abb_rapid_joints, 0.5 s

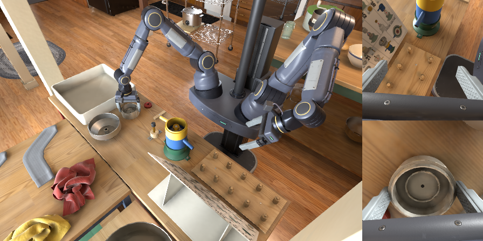R joints 18 37 -11 97 -18 39 -58, 446 -395 813, 0 0 -100, 71 -70 0, 100. L joints 26 -6 -3 116 26 68 -110, 342 260 1048, 25 -62 -74, -93 -38 0, 110. Torso joints 494. Base. Camera 883 454 1670, -49 -49 -72, -70 71 0
T_ROB_R: MoveAbsJ [17.8,36.6,-10.9,97.4,-18.4,38.7,-57.8], vmax, fine, tool0;
T_ROB_R: g_MoveTo 99.6;
T_ROB_L: MoveAbsJ [25.9,-5.8,-3.3,116.5,26.0,67.8,-109.6], vmax, fine, tool0;
T_ROB_L: g_MoveTo 109.7;
Set_torso [493.8];
Set_base [0.0,0.0,0.0];

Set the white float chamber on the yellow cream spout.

T_ROB_R: MoveAbsJ [15.6,32.7,-10.9,98.1,-18.4,42.5,-56.8], vmax, fine, tool0;
T_ROB_R: g_MoveTo 95.3;
T_ROB_L: MoveAbsJ [25.9,-5.8,-3.4,116.5,26.0,67.8,-109.7], vmax, fine, tool0;
Set_base [-0.1,-0.2,0.0];
